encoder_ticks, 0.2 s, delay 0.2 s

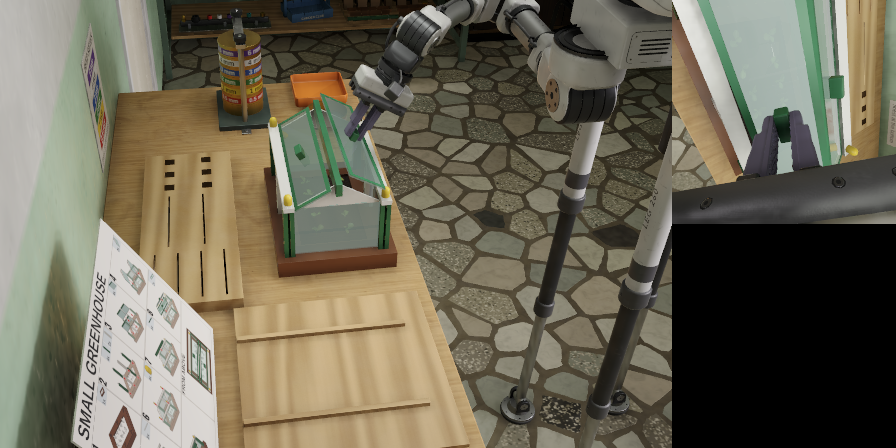R joints 90 95 -74 140 82 -77 -39, 637 -101 213, 50 1 -86, 86 1 50, 13. Torso joints 638. Base. Camera 906 1211 1013, -14 -78 -61, -99 17 1
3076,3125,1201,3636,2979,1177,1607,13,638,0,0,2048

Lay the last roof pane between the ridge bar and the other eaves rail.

3075,3120,1184,3641,2960,1178,1619,0,638,0,0,2048
